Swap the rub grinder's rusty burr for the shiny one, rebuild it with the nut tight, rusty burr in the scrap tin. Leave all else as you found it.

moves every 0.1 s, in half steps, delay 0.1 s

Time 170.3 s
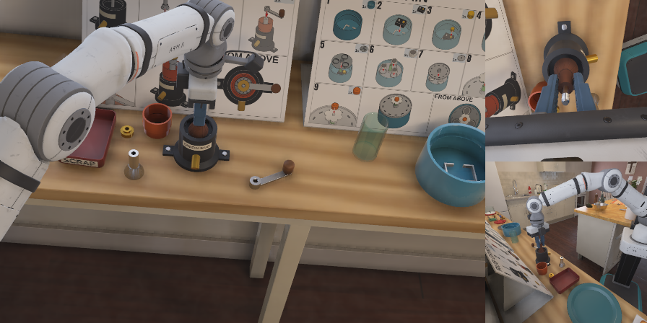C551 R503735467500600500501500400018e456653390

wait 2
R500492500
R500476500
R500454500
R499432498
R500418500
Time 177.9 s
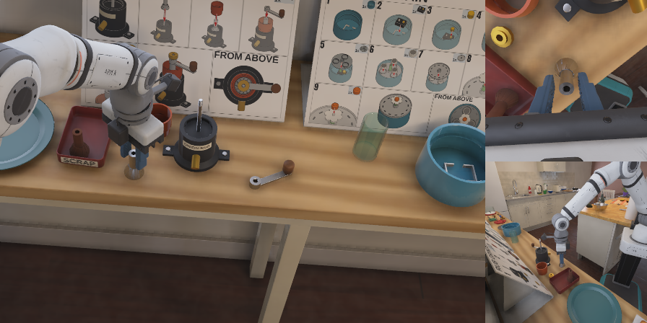C551 R474752453500600500575500434026e442638385

hold
hold
R500496500
R500484500500502500500
R503470500500506500500
R511448504500514500500
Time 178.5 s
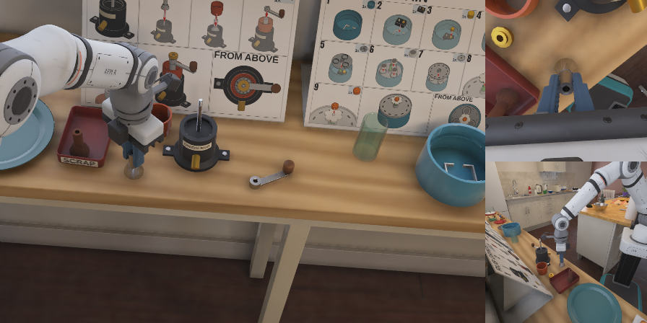C551 R474752453500600500574500433017e442638385

R520432509500522500500
R531416516501530502500
R538406518500534500500
R542402520500536500500
R542402520500534500500
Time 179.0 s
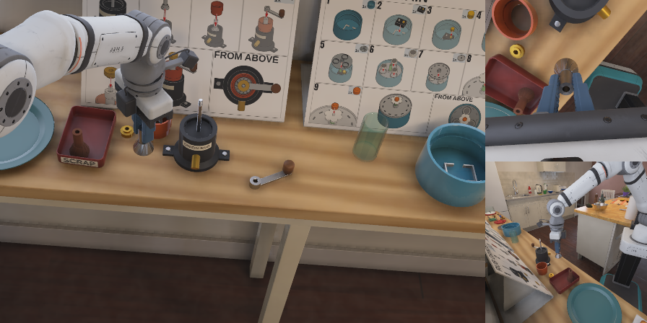C551 R481732456500600500557500418017e443634380

R545410520500534500500
R549420522500536500500
R563438529500534500500
R573452535500532500500
R570470531500528500500
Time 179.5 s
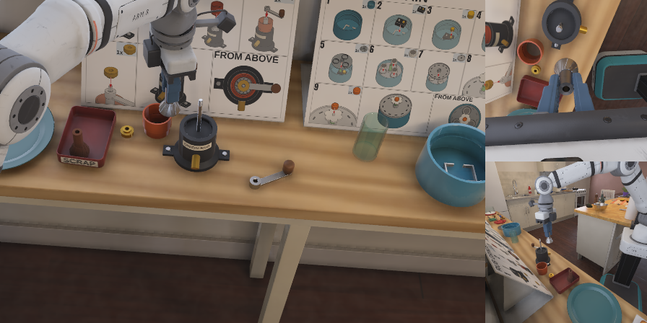C551 R492713461500600500533500405017e447637382

R552486525500524500500
R530504514500516500500
R516516507502510499500
R505516503
hold
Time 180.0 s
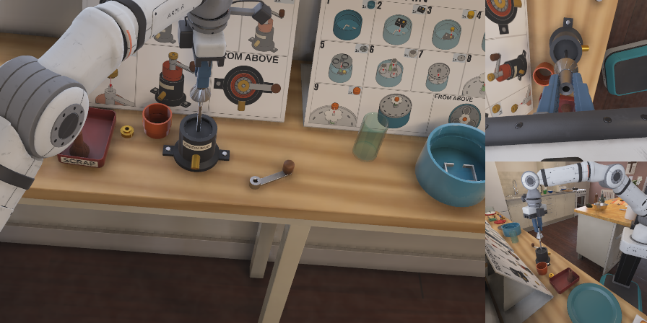C551 R503711467500600500515500401017e454649388

R500498500500500500500
hold
hold
R499506498
R499514498
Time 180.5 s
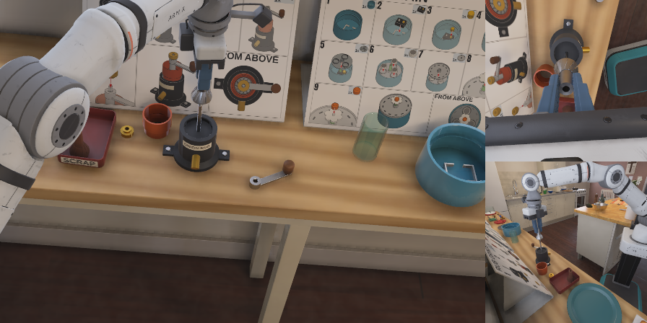C551 R504712467500600500514500401017e454649388

R500520500
R500522500
R500536500
R499552498
R499562498
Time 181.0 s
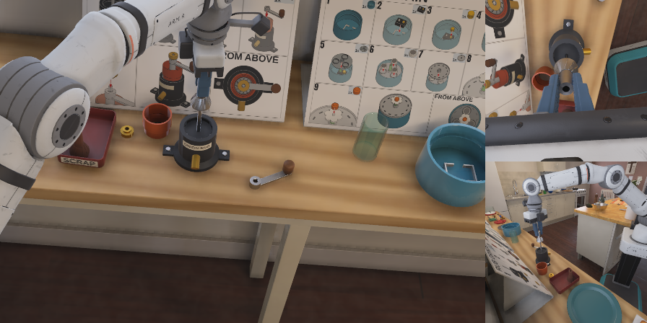C551 R503717467500600500514500401017e455649388

R500564500
R500558500
R500548500
R500534497
R500520497
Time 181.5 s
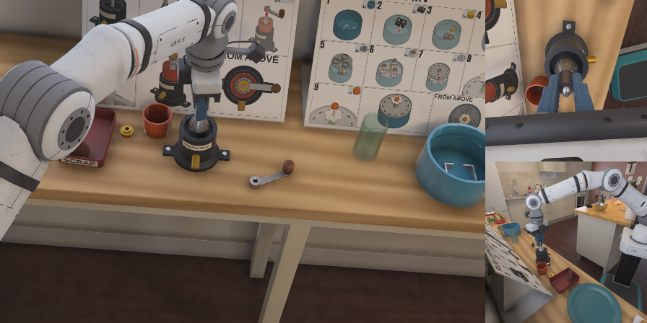C551 R503732467500600500515500401017e456653390

R500510500
R500502500
hold
hold
R500502500500500500515
hold
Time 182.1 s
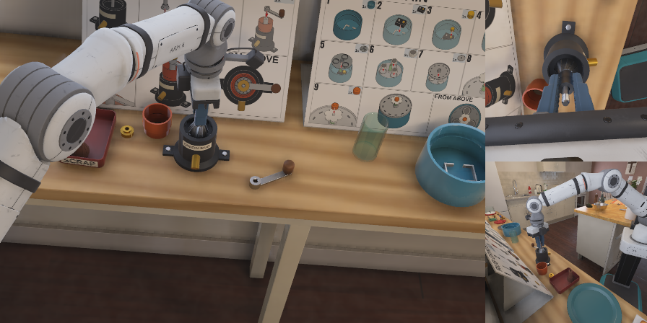C551 R503735467500600500515500401017e456653390

hold
hold
hold
hold
R500490500
R500476500
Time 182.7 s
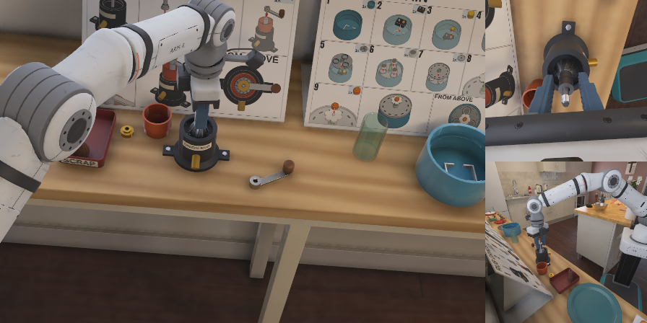C551 R503735467500600500515500401032e456653390

R500452500
R500428500
R498426501500502500540
R491448505500502500540
R480488514500502500540
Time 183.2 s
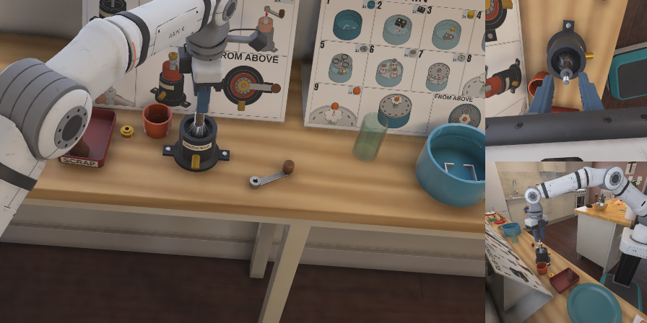C551 R503723467500600500514500401034e455650388

R464526525500504500535
R451556535500506500500
R439572543500506500500
R435578546500506500500
R433578545500508500500
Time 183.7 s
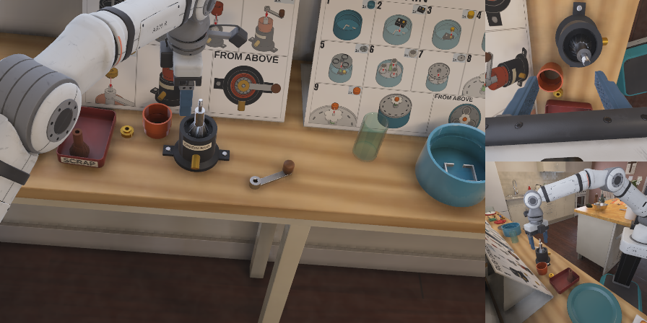C551 R494729473500600500510500401078e451653393

R447568536
R468554521500504500500
R486534509
R497516503
hold
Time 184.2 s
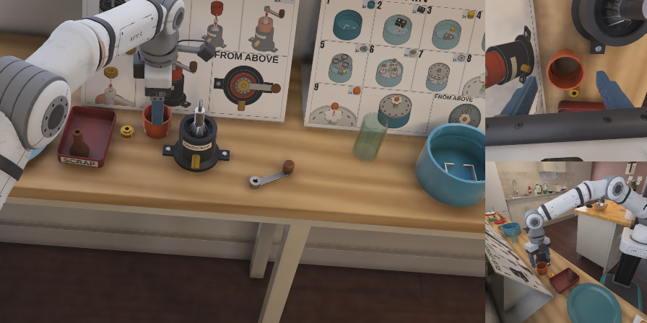C551 R483745481500600500506500400078e447660399

hold
hold
hold
R500510497
R502522499
R500534500
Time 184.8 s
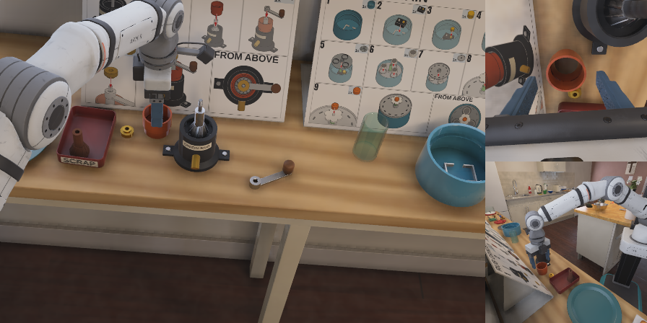C551 R483747481500600500506500400078e447660399

R500540500
R499534498
R500524500
hold
R500504500
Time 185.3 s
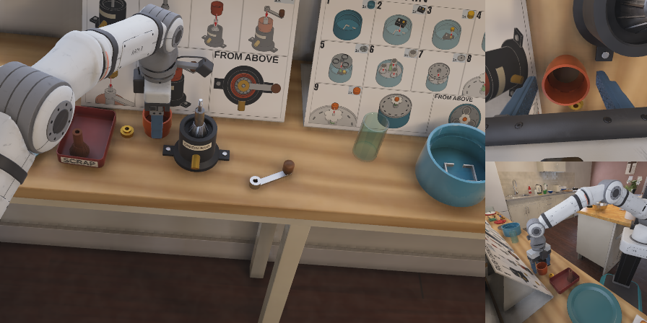C551 R483754481500600500506500400078e447664401

hold
R500500500500502500460
R500500500500502500460
R500500500500500500460
R500498500501500502460
R500498500501500502460
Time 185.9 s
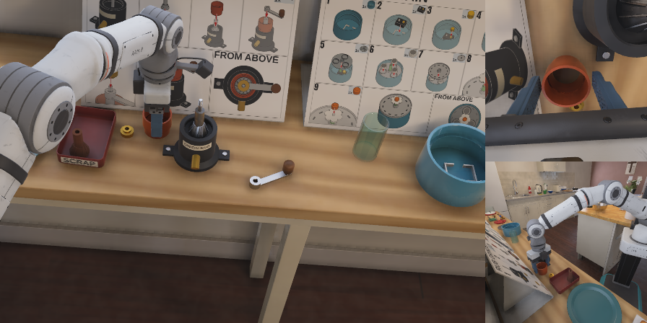C551 R483755481500600500506500400062e447664401

R502498499500500500490
R502492499500498500490
R500478500500498500490
R503452497500498500500
R506426495500494500500
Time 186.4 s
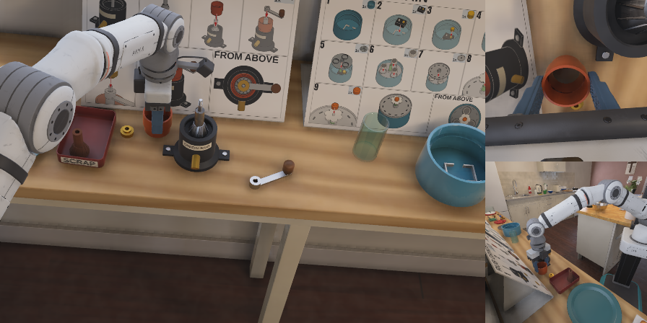C551 R483753481499600500506500400056e447663400

R514406491500492500500
R521398485500488500500
R529394479500486500500
R532394476500486500500
R537400472500488500500
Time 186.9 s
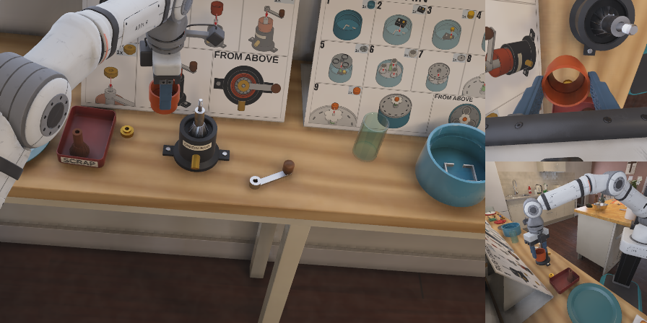C551 R487731478500600500514500401056e448655395

R543410470500488500500
R550432464500490500500
R561458457499490498500
R555494463499492498500
R536524475500494500500
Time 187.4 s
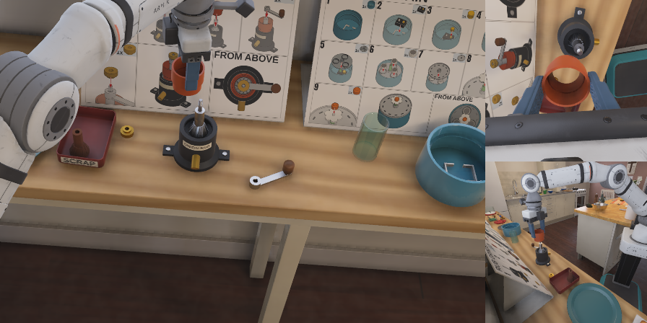C551 R498712470500600500524500403056e452649389

R515554487500496500500
R503576495
R502578499
R500560500
R500534500
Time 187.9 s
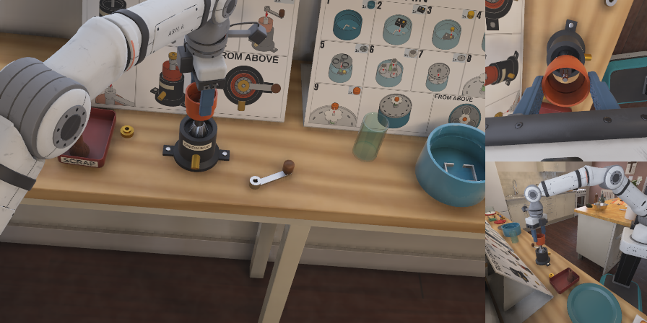C551 R503725466500600500527500404056e455650388

hold
hold
hold
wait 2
R500508500
R500518500
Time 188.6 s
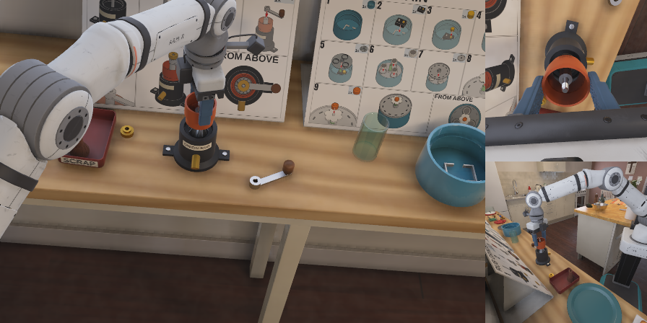C551 R503729466500600500527500404056e455651389

R500524500
R500522500
R499520498
R499518498
R500516500
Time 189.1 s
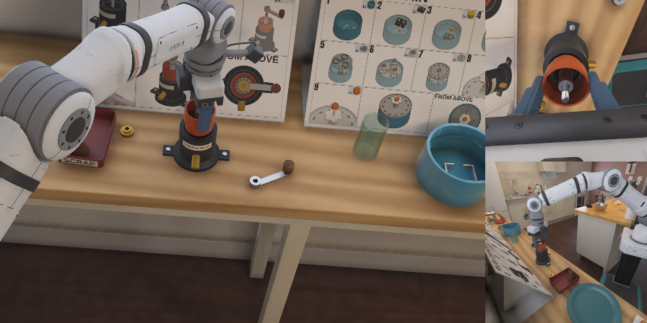C551 R503734467500600500527500404056e456653390

R500514500
R500510500
hold
hold
R500502500500500500518
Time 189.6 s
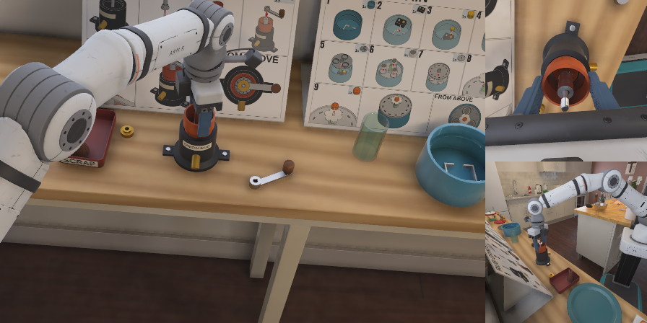C551 R503737467500600500527500404056e456654390

hold
hold
hold
hold
hold
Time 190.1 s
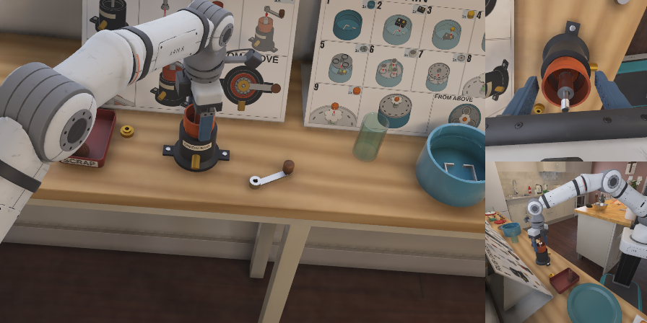C551 R503737467500600500527500404074e456654390

R500490500
R500474500
R500448500
R500422500
R503418497500500500466
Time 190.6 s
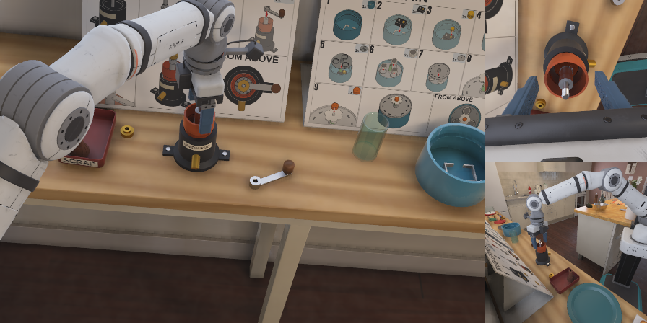C551 R503731467500600500527500404074e455652389

R511432494500498500500
R528466484498494501500
R551500471498490501500
R571532460500488500500
R580552452500488500500
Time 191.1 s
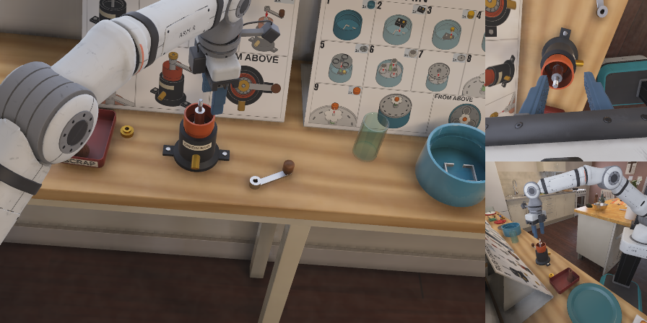C551 R510721463500600500531500405042e457650387

R580566452500488500500
R575580456500486500500
R566590464500486500500
R554592468500486500500
R539582478502488499500
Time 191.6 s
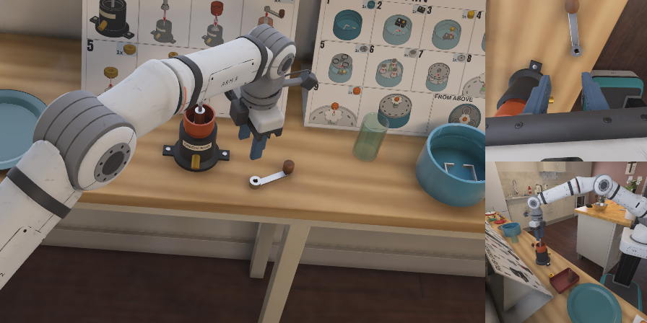C551 R529740452499600500542500409040e468658384

R521562488
R506536495500496497500
R500516500
R500504500
hold
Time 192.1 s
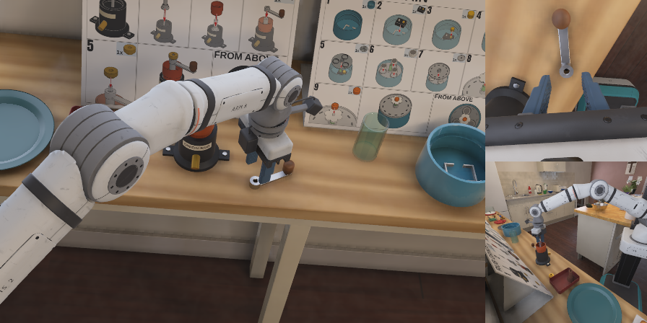C551 R533751450500600500547500412040e472664384

hold
R499510498
R497522500500502500500
R499538498
R500542500
R500538500
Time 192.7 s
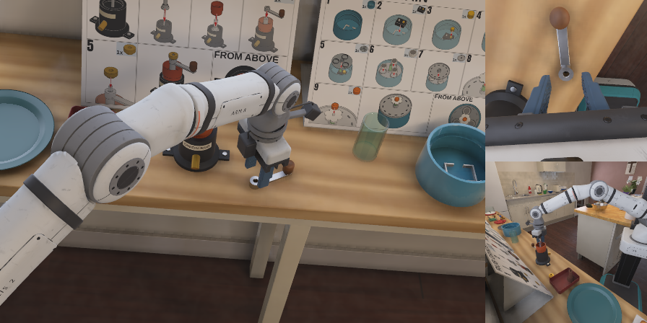C551 R532755450500600500546500411040e473665385

R500524500
R500510500
hold
R500500500
R500500500500500500460
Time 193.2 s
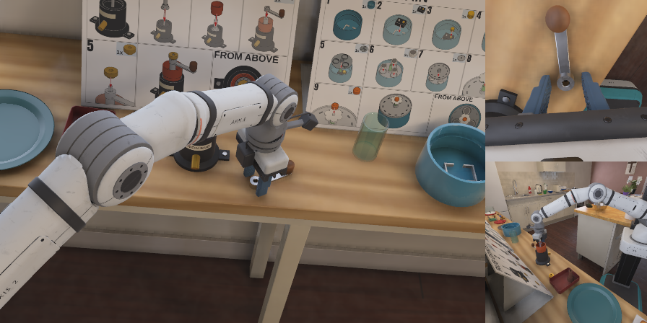C551 R532761450500600500546500411040e473668386

hold
hold
hold
hold
hold
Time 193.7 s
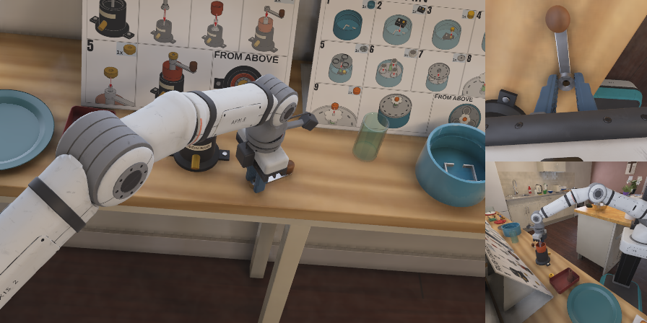C551 R532761450500600500546500411021e473668386

R498490501500502500500
R498476501
R491450505500508500500
R479426512500516500500
R465406521500524500500
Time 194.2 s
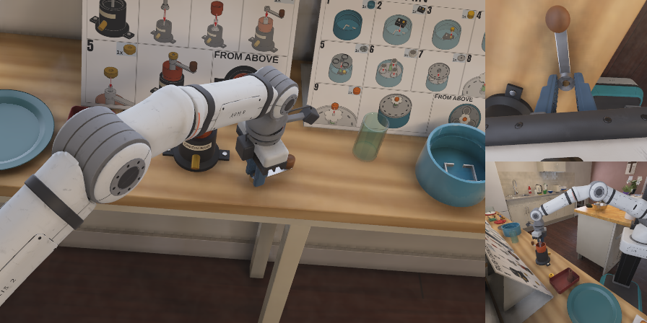C551 R531754450500600500543500410021e473666385

R458396524500526500500
R456392526500526503500
R455392527500528503500
R446402532500528500500
R431418542500528500500
